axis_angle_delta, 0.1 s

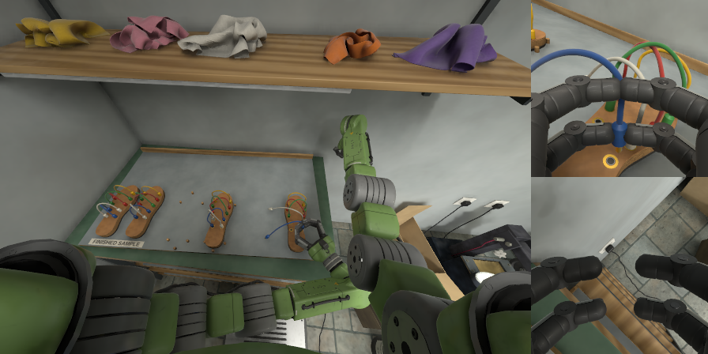R 750 -359 109, 30 -30 -91, -71 -70 0, 22, tips 18 -19 131, 18 19 131, -18 18 131, -18 -18 131. L 397 -112 93, 82 56 -9, 57 -80 19, 0, tips 19 5 131, 18 -5 131, -18 -10 129, -18 11 129. Base. Camera 109 2 730, 62 4 -78, 6 -100 0

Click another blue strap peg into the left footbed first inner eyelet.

right position: 0.0 0.0 0.0; index: 0.0 0.0 0.0; middle: 0.0 0.0 0.0; ring: 0.0 0.0 0.0
left position: 0.2 -0.3 -0.7; rotation: 0.94 0.33 -0.06 9.9; thumb: -0.1 -2.4 -2.4; index: 0.0 3.5 -3.9; middle: 0.0 3.5 -3.2; ring: 0.0 -3.5 -3.2
base: 0.0 0.0 0.0
